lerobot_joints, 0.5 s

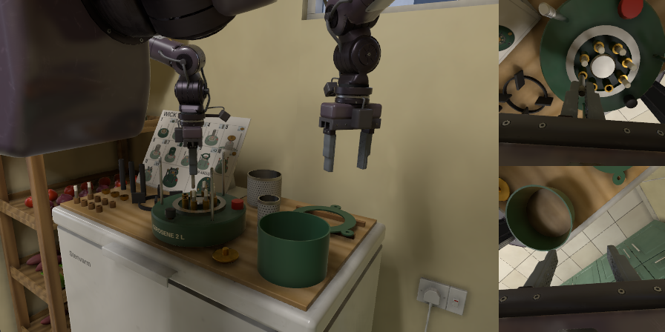R joints 126 59 -133 107 -75 14 86, 456 -325 243, 0 1 -100, 74 -68 0, 69. L joints 100 21 -115 91 -69 9 107, 498 83 164, 0 0 -100, -79 -61 0, 8. Torso joints 855. Base. Camera -220 -451 407, 86 44 -25, 46 -89 2
{"right_j1.pos": 126.4, "right_j2.pos": 58.9, "right_j3.pos": -132.5, "right_j4.pos": 107.4, "right_j5.pos": -74.6, "right_j6.pos": 14.0, "right_j7.pos": 86.1, "right_grip.pos": 63, "left_j1.pos": 99.9, "left_j2.pos": 21.3, "left_j3.pos": -114.5, "left_j4.pos": 90.8, "left_j5.pos": -68.7, "left_j6.pos": 8.6, "left_j7.pos": 107.0, "left_grip.pos": 8, "t1.pos": 854.8, "forward.pos": 0.0, "left.pos": 0.0, "turn_left.pos": 0.0}

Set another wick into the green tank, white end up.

{"right_j1.pos": 126.4, "right_j2.pos": 59.0, "right_j3.pos": -132.5, "right_j4.pos": 107.5, "right_j5.pos": -74.6, "right_j6.pos": 14.0, "right_j7.pos": 86.1, "right_grip.pos": 63, "left_j1.pos": 99.7, "left_j2.pos": 21.3, "left_j3.pos": -114.6, "left_j4.pos": 91.2, "left_j5.pos": -68.5, "left_j6.pos": 8.2, "left_j7.pos": 107.2, "left_grip.pos": 5, "t1.pos": 854.8, "forward.pos": -0.1, "left.pos": 0.1, "turn_left.pos": 0.0}
